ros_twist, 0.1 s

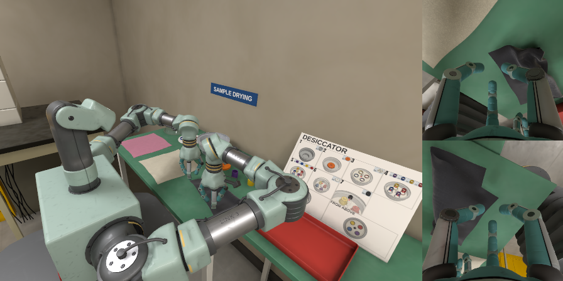R 405 -47 58, 1 0 -100, -99 14 -1, 30, tips 0 -25 145, 19 11 145, -20 11 145. L 443 154 59, 1 -1 -100, 98 -21 2, 36, tips 0 27 147, 22 -13 147, -23 -13 146. Base. Camera -9 -499 616, 59 68 -44, 76 -65 3

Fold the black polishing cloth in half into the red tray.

right_twist: {linear: {x: -0.010, y: 0.011, z: -0.064}, angular: {x: -0.04, y: -0.03, z: -0.22}}
right_gripper: {position: 0.038}
right_thumb: {thumb_x: 0.000, thumb_y: 0.000, thumb_z: 0.000}
right_index: {index_x: 0.000, index_y: 0.000, index_z: 0.000}
right_middle: {middle_x: 0.000, middle_y: 0.000, middle_z: 0.000}
left_twist: {linear: {x: 0.011, y: 0.018, z: -0.060}, angular: {x: 0.00, y: 0.01, z: -0.34}}
left_gripper: {position: 0.038}
left_thumb: {thumb_x: 0.000, thumb_y: 0.000, thumb_z: 0.000}
left_index: {index_x: 0.000, index_y: 0.000, index_z: 0.000}
left_middle: {middle_x: 0.000, middle_y: 0.000, middle_z: 0.000}
cmd_vel: {linear: {x: 0.000, y: 0.000}, angular: {z: 0.00}}
